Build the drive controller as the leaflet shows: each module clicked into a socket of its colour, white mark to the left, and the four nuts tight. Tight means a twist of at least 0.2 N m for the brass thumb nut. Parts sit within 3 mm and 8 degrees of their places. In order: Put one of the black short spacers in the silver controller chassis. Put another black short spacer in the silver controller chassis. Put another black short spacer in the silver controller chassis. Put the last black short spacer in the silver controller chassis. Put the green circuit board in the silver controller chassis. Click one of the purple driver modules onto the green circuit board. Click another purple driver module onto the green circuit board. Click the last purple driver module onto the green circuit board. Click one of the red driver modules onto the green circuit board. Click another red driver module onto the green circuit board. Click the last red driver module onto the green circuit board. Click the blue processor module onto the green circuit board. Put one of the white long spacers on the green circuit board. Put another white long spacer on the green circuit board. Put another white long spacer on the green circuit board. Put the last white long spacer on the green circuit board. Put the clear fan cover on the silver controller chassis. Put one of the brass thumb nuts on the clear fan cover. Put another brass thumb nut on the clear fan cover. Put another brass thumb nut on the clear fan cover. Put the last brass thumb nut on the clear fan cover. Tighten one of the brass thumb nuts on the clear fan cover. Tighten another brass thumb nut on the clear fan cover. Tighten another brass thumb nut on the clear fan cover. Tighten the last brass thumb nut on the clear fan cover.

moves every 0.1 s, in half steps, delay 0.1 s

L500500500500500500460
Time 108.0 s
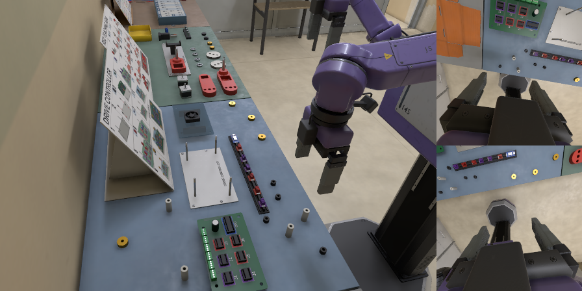C540 R574592462500600500478500598094e608564534 L552617364500600500478500598094e635550362

L506508498500500500460
L512522497500500500460
L524550491500500500476
L540580486
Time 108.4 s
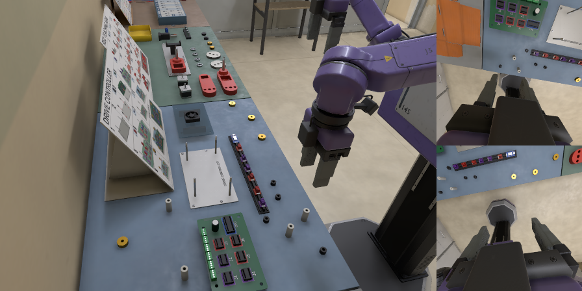C540 R574592462500600500478500598094e608564534 L553619363500600500478500598034e635550362

L553606480
L560622478
L560630478
L557634481
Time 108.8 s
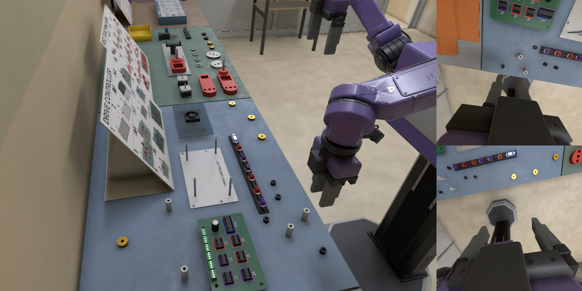C540 R574592462500600500478500598094e608564534 L560635360500600500478500598030e638548360

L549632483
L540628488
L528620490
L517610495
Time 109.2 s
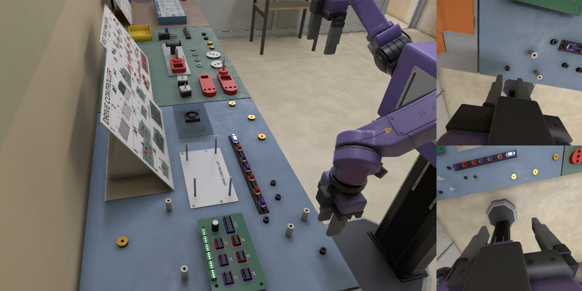C540 R574592462500600500478500598094e608564534 L568656358500600500478500598030e636550358

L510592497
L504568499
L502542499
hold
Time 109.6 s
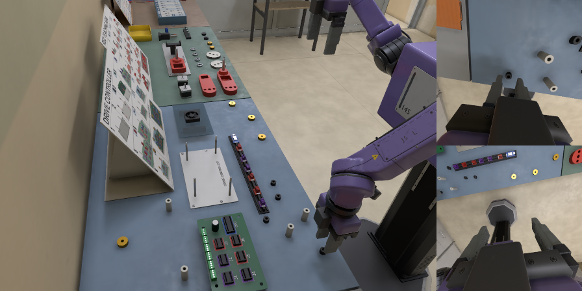C540 R574592462500600500478500598094e608564534 L569671357500600500478500598030e629555358

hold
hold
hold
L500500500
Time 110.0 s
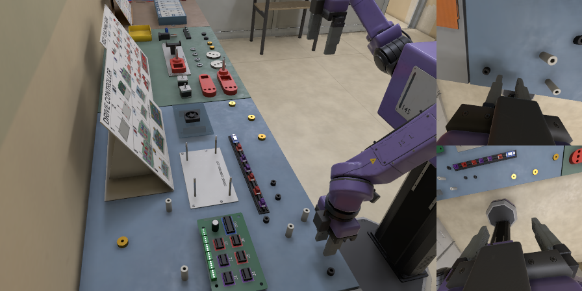C540 R574592462500600500478500598094e608564534 L570672357500600500478500598030e627556358

hold
L501490498500506500500
L501476496502514499500
L502468485502540499500
L502470470500572500500e529500437
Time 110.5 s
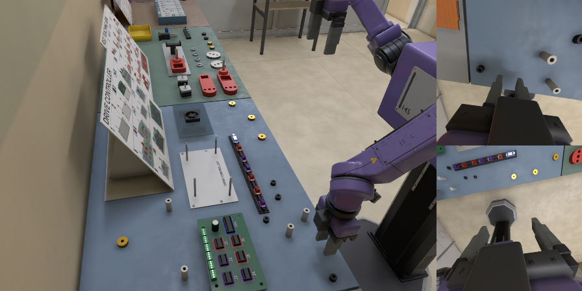C540 R574592462500600500478500598094e608564534 L570671357500600500481500598030e628556357

L504480457500602500500e530510418
L504492449500620500500
L505502446500628500500
L505508446500630500500
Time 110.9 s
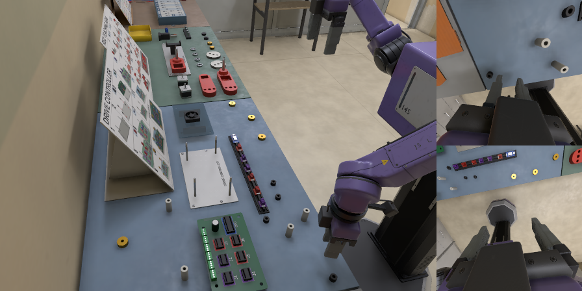C540 R574592462500600500478500598094e608564534 L570667352500600500526500596030e633557346

L504512451501620502500
L503516455500608500500
L502520466500582500500
L501526477498554501500
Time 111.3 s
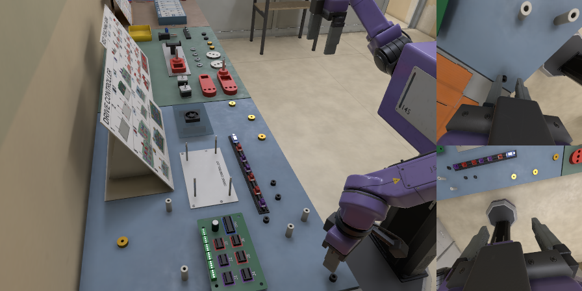C540 R574592462500600500478500598094e608564534 L571669344500600501581499559030e636563333

L501522489498528501500
hold
L500506500500504500500
L500500500
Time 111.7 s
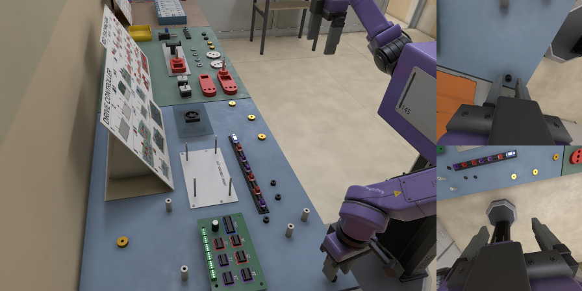C540 R574592462500600500478500598094e608564534 L571672341501600500593499538030e636566329

hold
hold
L501510496
L500522494
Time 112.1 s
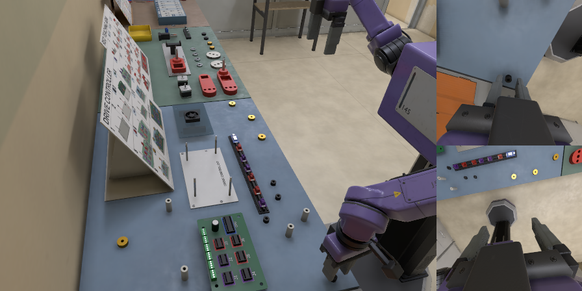C540 R574592462500600500478500598094e608564534 L571672341501600500593499537030e636566329

L500532494
L501532496
hold
L500512500501500502500
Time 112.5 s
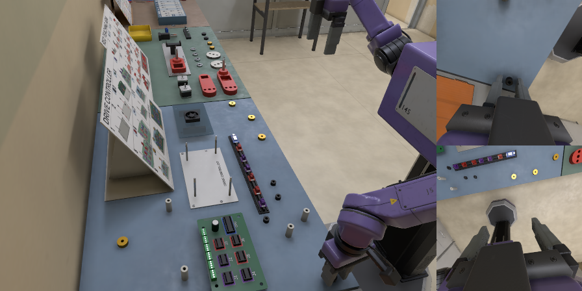C540 R574592462500600500478500598094e608564534 L571677340501600500593499538030e635568329

hold
hold
hold
L500500500500500500470
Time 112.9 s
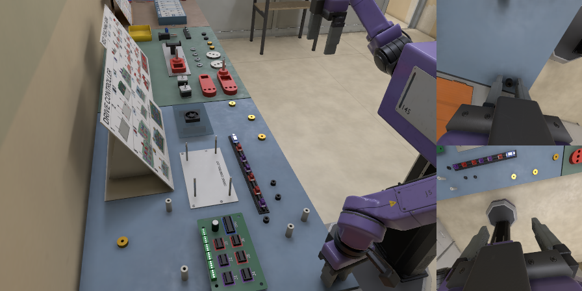C540 R574592462500600500478500598094e608564534 L571678340500600500593500538030e634569328

hold
hold
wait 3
L501484504
L500468513e513488500
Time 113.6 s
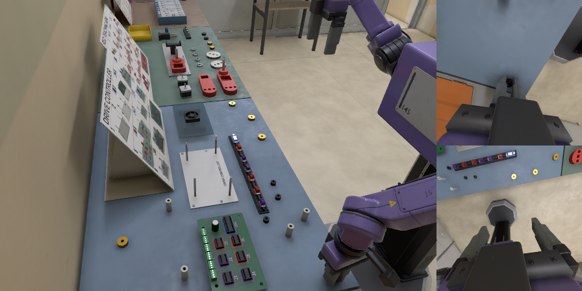C540 R574592462500600500478500598094e608564534 L571678340500600500593500538015e634569328

L498442536
L494424564
L494414592
L493414611
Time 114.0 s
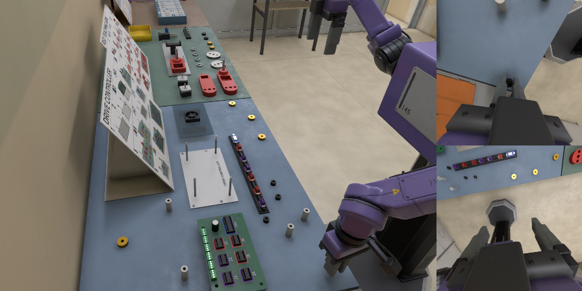C540 R574592462500600500478500598094e608564534 L571671344500600500593500538015e636565330

L492418619
L492422619
L493430611
L494440598
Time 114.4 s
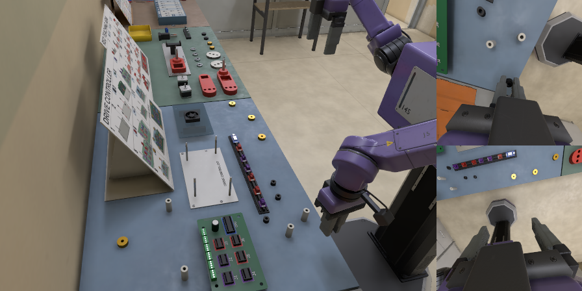C540 R574592462500600500478500598094e608564534 L569658362500600500593500538015e637558339

L495454575e497486532
L496468551
L498482528
hold
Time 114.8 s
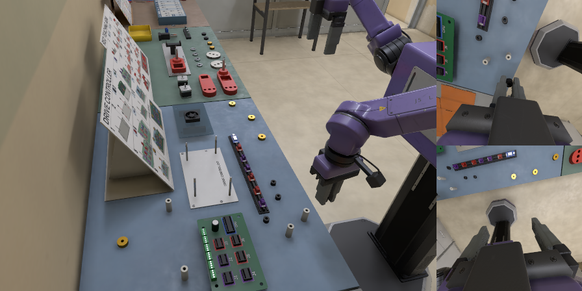C540 R574592462500600500478500598094e608564534 L568649375500600500593500538015e636554346

hold
hold
hold
B500500497
B500500487
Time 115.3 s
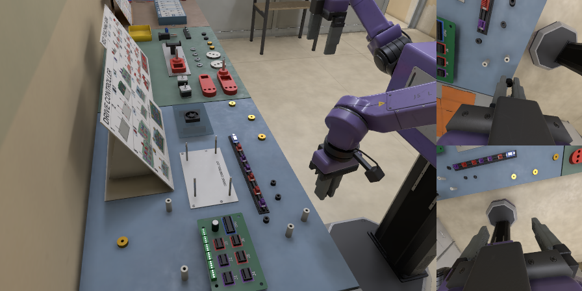C540 R574592462500600500478500598094e608564534 L568648377500600500593500538015e636554347

B500500471
L499500502 B500500455
R502500506 B500500442
B500500432
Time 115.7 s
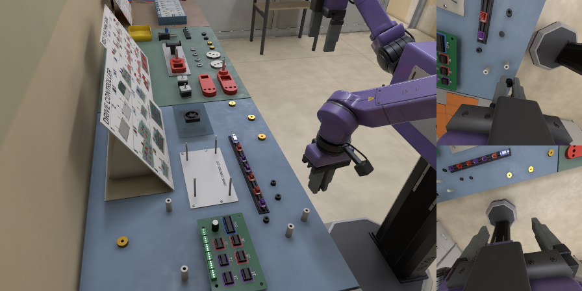C540 R576592468500600500485500599094e615564538 L564648384500600501595500531015e630554349

L501500504 B500500425
B500500421
B500500420
B500500423
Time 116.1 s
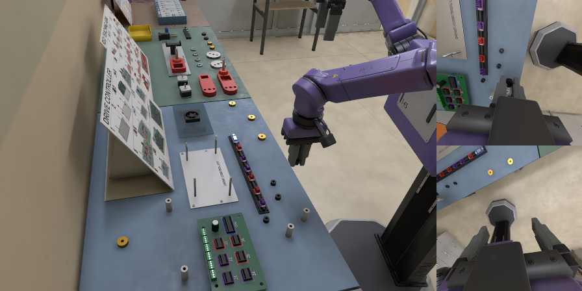C540 R585592488500600500505500600094e636564549 L556648408500600500599500512015e614554361

B500500430
B500500441
B500500453
L499500496 B500500467
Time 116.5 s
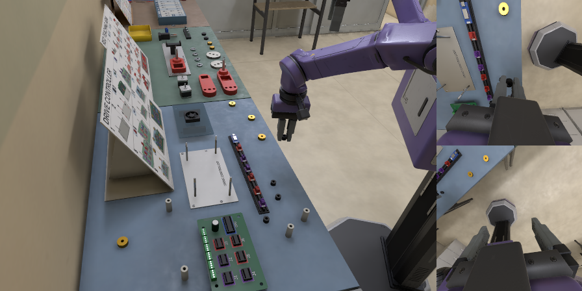C540 R597592506500600500524500597094e659564555 L553648433500600500600500492015e600554375

B500500483
R497500497 L498500494 B503500500
B509500515
B517500530
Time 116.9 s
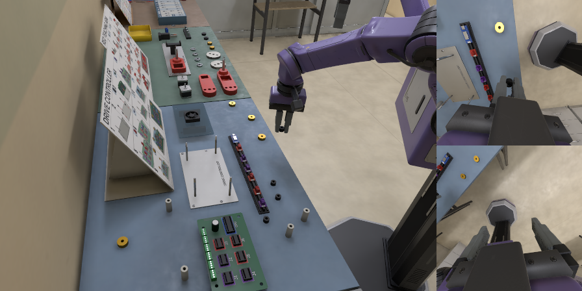C540 R601592510500600500530500595094e666564556 L553648440500600500599500486015e596554380

B525501544
L496502499 B533502557
R493500498 L497502497 B540502566
B544503573
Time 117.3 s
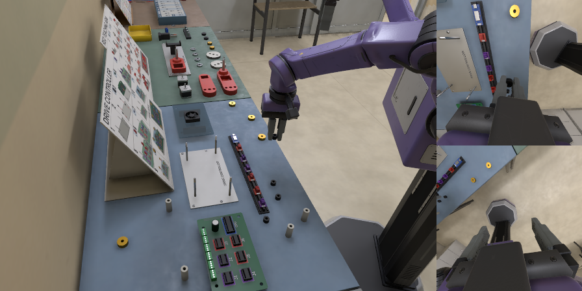C540 R585592504500600500519500598094e644564556 L545648428500600500600500497015e595554373

R497500497 B547503579
B549504583
B550504581
L499500498500498500500 B548504580
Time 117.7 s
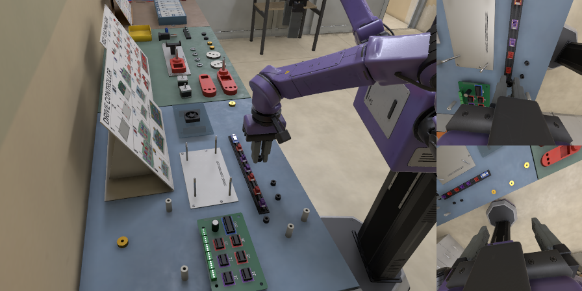C540 R554592486500600500498500600094e602564549 L531648404500600500598500518015e592554360

B544503572
B539503565
B533502554
B526501543
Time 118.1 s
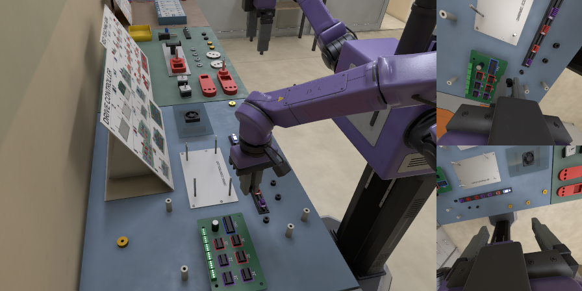C540 R529592463500600500478500597094e563564535 L523649377500600500592500539015e592554348

L503498503 B518501528
R504498505 B510501516
L502496506500502500500
hold
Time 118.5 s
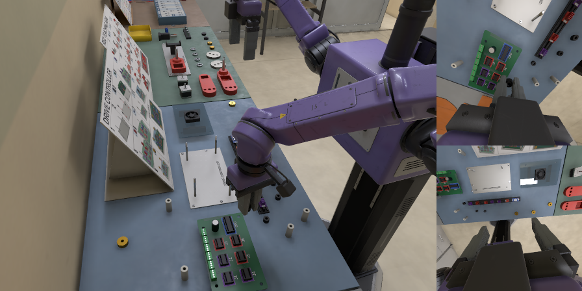C540 R519592451500600500469500595094e546564526 L522649365500600500588500547015e593554343

L501498504
hold
hold
L497502509500488500500 B500500500
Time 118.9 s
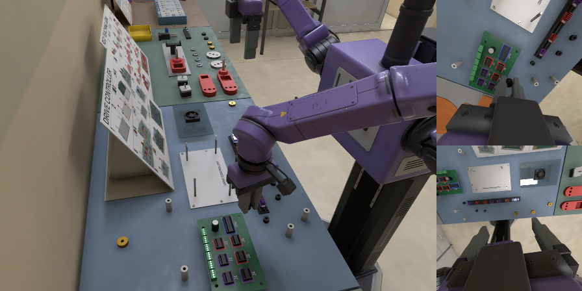C540 R520592451500600500469500595094e546564526 L522648366500600500589500546015e592554343

L495502525500472500500
L489506553498444501500
L484512578500420500500
L479516598500398500500
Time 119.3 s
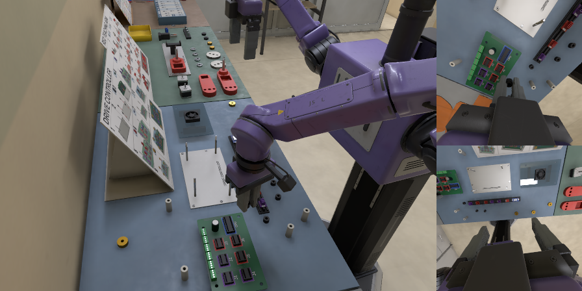C540 R520592451500600500469500595094e546564526 L521649369500600500582500557015e591553346

L476518607500386500500
L477518611500382500500
L477520611500384500500
L480524600502394499500e472518590
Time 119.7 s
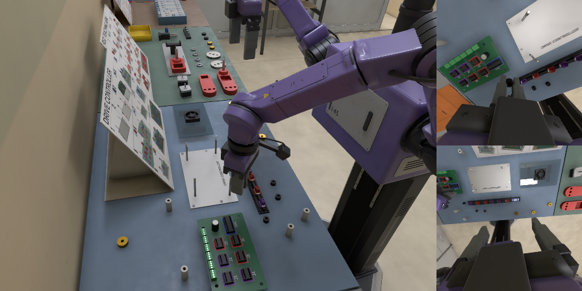C540 R520592451500600500469500595094e546564526 L518651385500600499538500593015e586551365

L481528585502410501500e471522557
L488530558502436501500e473522523
L493526533501462502500e479518508
L498518515
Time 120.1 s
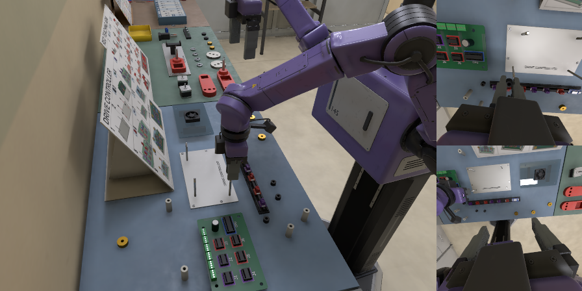C540 R520592452500600500469500595094e546564526 L515655399500600500486500599015e581554377

L500510506500494500500
hold
hold
hold
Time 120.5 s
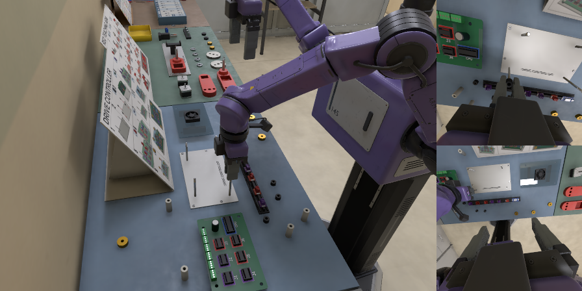C540 R520592451500600500469500595094e546564526 L514658401500600500479500598015e580556378

hold
L502502499
L502508501
L502516501
L502526499e487510491
L500536500e480516483
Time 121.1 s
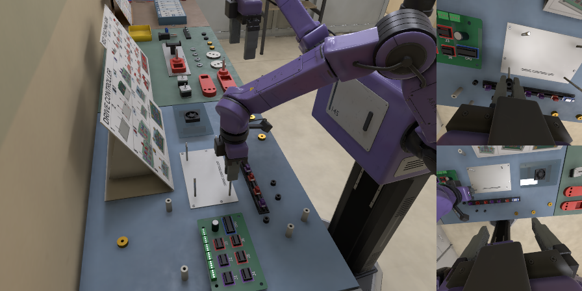C540 R520592451500600500469500595094e546564526 L514659401500600500479500598015e579556378

L500554500
L500568500
L500574500
L500570500e468534499
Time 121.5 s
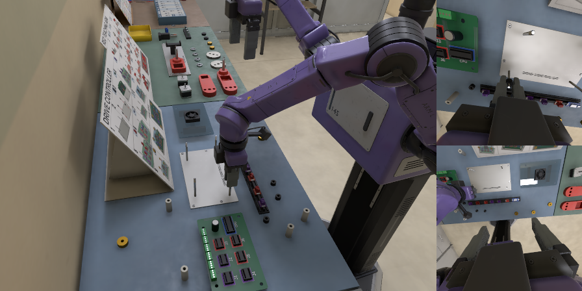C540 R520592451500600500469500595094e546564526 L515666401500600500479500598015e576559376

L500554500e474528491
L500538500e481522485
hold
hold
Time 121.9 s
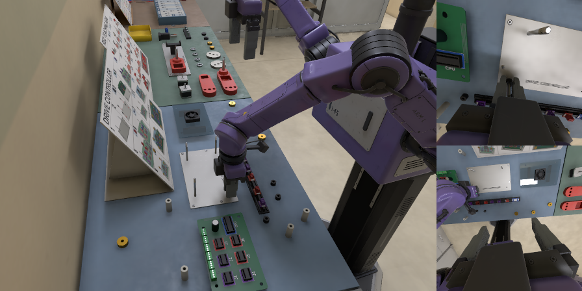C540 R520592451500600500469500595094e546564526 L515676401500600500479500598015e571564375

L500502500
hold
hold
L500500500500500500513
hold
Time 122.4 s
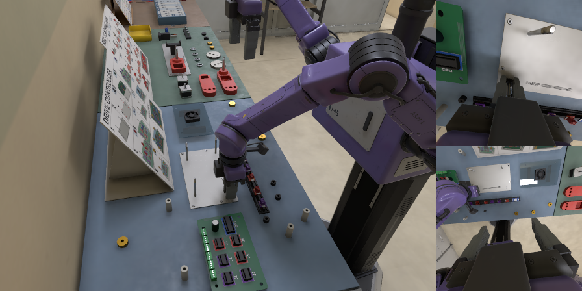C540 R520592451500600500469500595094e546564526 L514677401500600500479500598015e570565375

hold
hold
L502490499
L502474499
L502442499
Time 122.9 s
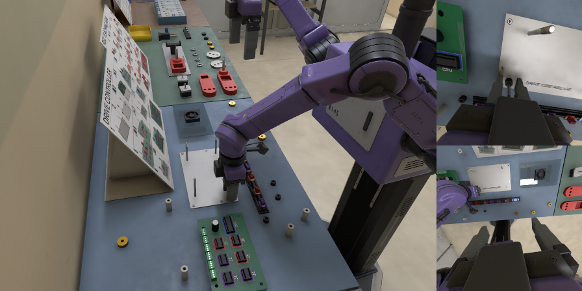C540 R520592451500600500469500595094e546564526 L515676401500600500479500598028e571565375

L500406500500502500500
L510382491500518500500
L522374477500546500500
L543400462500580500500
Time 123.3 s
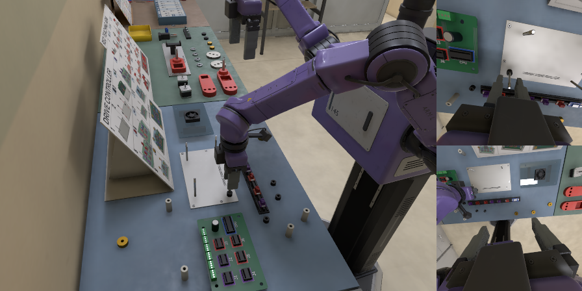C540 R520592451500600500469500595094e546564526 L515662401500600500483500599028e576559373

L557444447500608500500e550474395
L567488436499628498503e538496382
L570518433499636498500e527514375
L570538433499640498500e524528378
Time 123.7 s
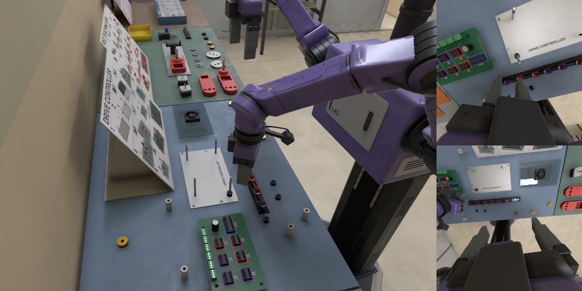C540 R520592451500600500469500595094e546564526 L524653393499600500538500592031e584553359

L570550435500638500500e521540383
L564566443500624500500e514548400
L553580453500600500500e500550423
L536582468498568501500e486544454
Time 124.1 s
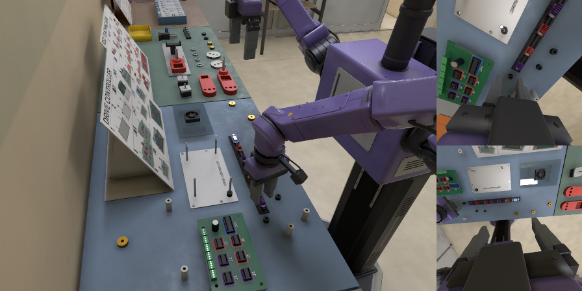C540 R520592451500600500469500595094e546564526 L534661383500600501590500543031e588558340

L520568484498538501500
L508546493
hold
L502510499
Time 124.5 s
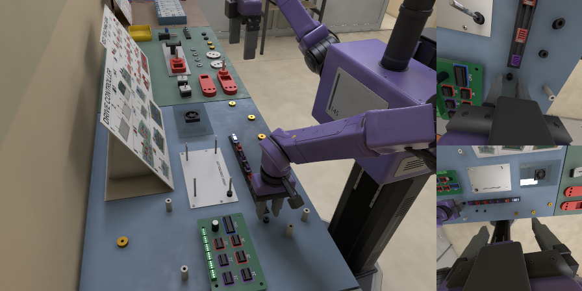C540 R520592451500600500469500595094e546564526 L538672380500600500598500521031e586564334

hold
hold
hold
L500512500
L500522500
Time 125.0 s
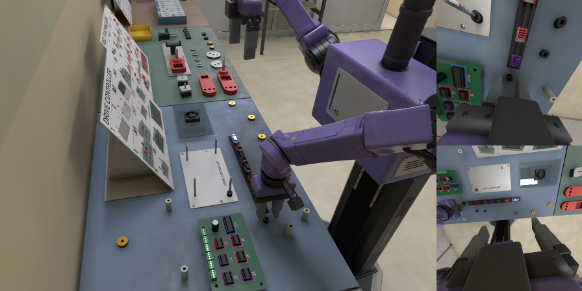C540 R520592451500600500469500595094e546564526 L538672380500600500598500521031e585565335

L500532500
L500530500
L500522500
hold
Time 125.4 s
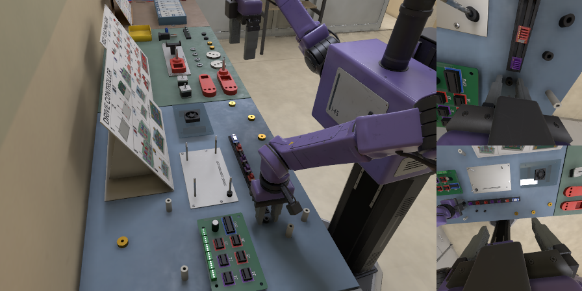C540 R520592451500600500469500595094e546564526 L538677380500600500598500521031e583566336

hold
hold
hold
L500500500502500499469
hold
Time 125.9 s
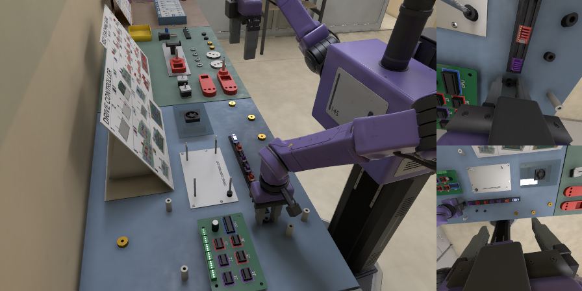C540 R520592451500600500469500595094e546564526 L538678380500600500598500522031e582567336

hold
L500500500500500500500
hold
hold
L500486500
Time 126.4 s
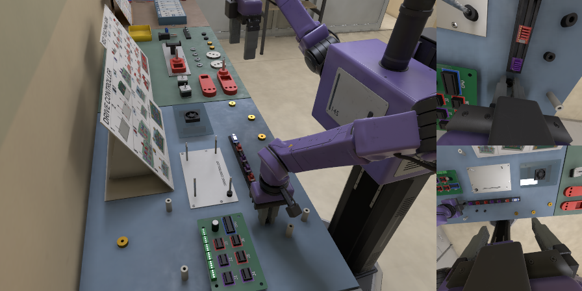C540 R520592451500600500469500595094e546564526 L538678380500600500598500522015e582567335

L496468501500496500500
L483438507500484500500
L467416514500468500500
L439408527499442498500e504466541
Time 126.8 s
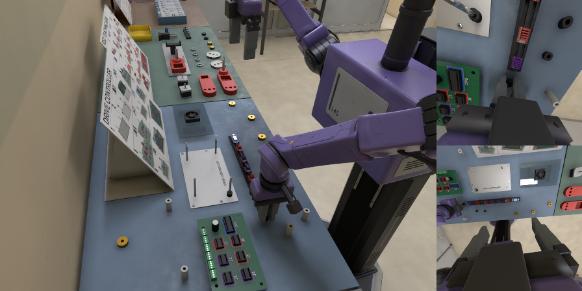C540 R520592451500600500469500595094e546564526 L537674380500600500597500524015e584565335

L415416538499420498500e483472563
L393434547499400498500e461484585
L382450552500390500500
L376462554501384502500
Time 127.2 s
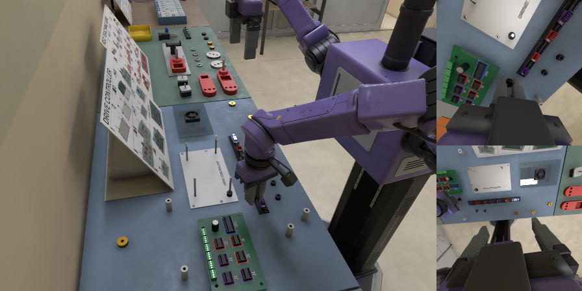C540 R520592451500600500469500595094e546564526 L526661385501600500582500558015e583560344

L374466554501382502500
L376472554501384502500
L381478550501388502500
L396494543501402502500
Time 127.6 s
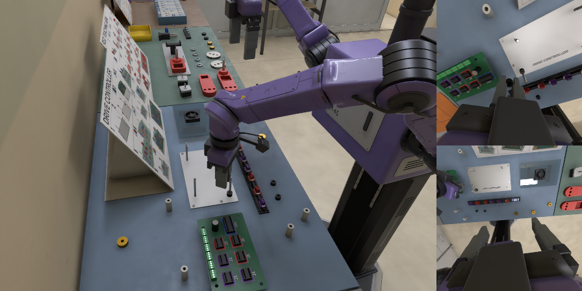C540 R520592451500600500469500595094e546564526 L506655393501600500531500595015e574562361

L415510536501420502500
L444524523501446502500
L468528512499470502500
L487522504
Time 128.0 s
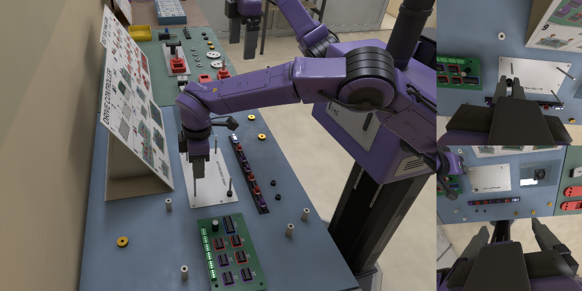C540 R520592451500600500469500595094e546564526 L492655399501600500484500599015e566571374

hold
hold
L501502498
hold
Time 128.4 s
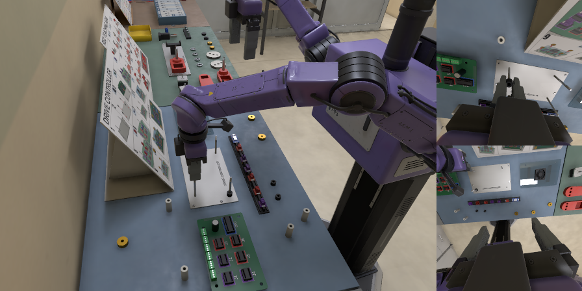C540 R520592451500600500469500595094e546564526 L490657400500600500479500598015e565573375

hold
hold
hold
L501502502
L501504502
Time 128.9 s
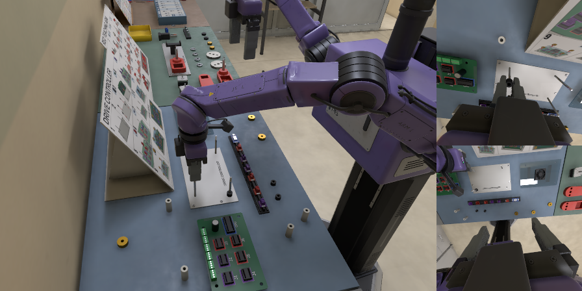C540 R520592451500600500469500595094e546564526 L490658400500600500479500598015e565573375

L501510502
L500516500
L500526500
L500536500e490518495
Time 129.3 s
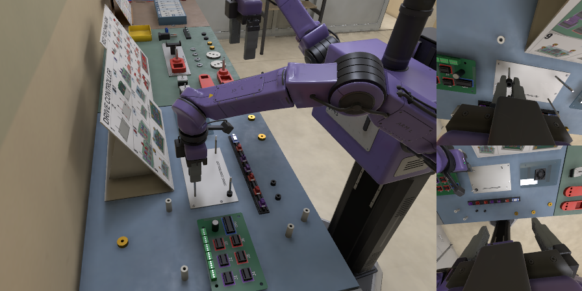C540 R520592451500600500469500595094e546564526 L490659400500600500479500598015e565574375

L500554500
L500568500e480536489
L500574500e480540487
L500570500e481540487
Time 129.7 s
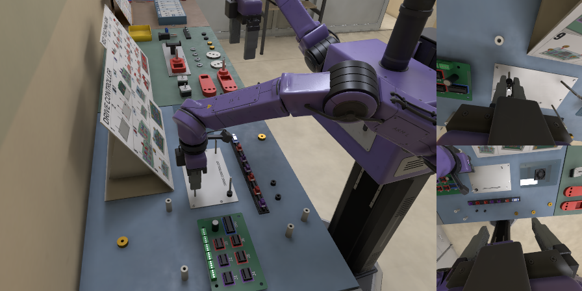C540 R520592451500600500469500595094e546564526 L490668400500600500479500598015e563577375

L500554500e485532492
L500538500e491522498
L500520500
hold
